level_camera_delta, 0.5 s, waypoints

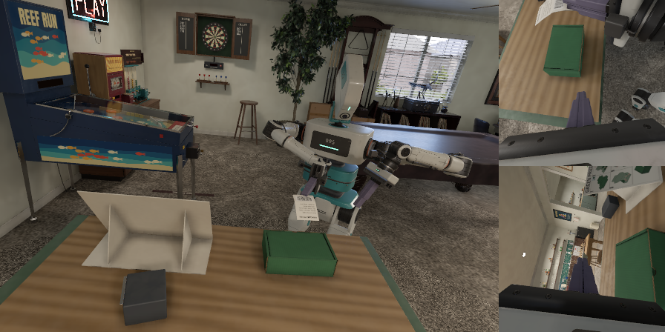R 247 467 900, -46 12 -88, -1 99 13, 0. L 479 518 953, -45 88 -12, -24 1 97, 0. Base. Camera 1548, 3 38 92, 100 -9 0

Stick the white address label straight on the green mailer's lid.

R501500499500500500499 L501500500500500500500 B500500476
